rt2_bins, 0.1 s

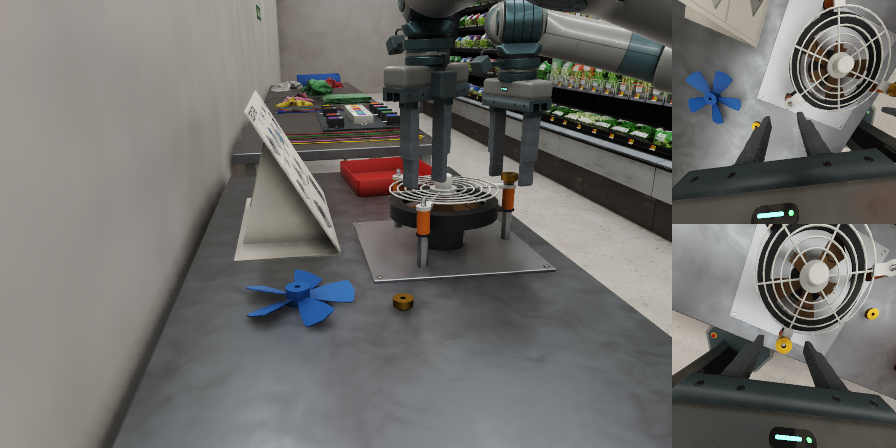R 457 -57 950, 0 0 -100, 61 -80 0, 74. L 584 135 986, 0 0 -100, -62 -79 0, 48. Camera 469 959 1189, 29 -90 -32, -96 -29 -3

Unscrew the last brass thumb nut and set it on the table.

0 128 128 128 128 128 85 108 128 128 128 128 128 128 159
